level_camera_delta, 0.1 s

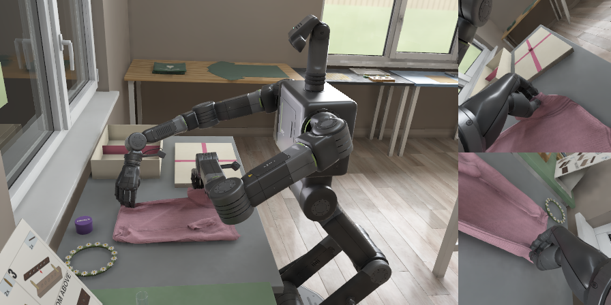R -314 778 1239, -6 100 3, -2 2 -100, 0, tips 17 45 121, 21 59 125, 4 54 124, -13 52 121, -27 54 110. L -47 744 1296, -2 99 13, 14 13 -98, 0, tips 17 -45 122, 22 -59 126, 4 -56 124, -13 -52 122, -27 -54 109. Base. Camera 812, 2 41 91, 100 -5 0

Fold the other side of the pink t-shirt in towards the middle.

R501496493507499502501t501520490i499483493m501496498r500500500l500500500 L503492485506500500500t501480490i498518493m501506497r500501500l500500500 B500500500
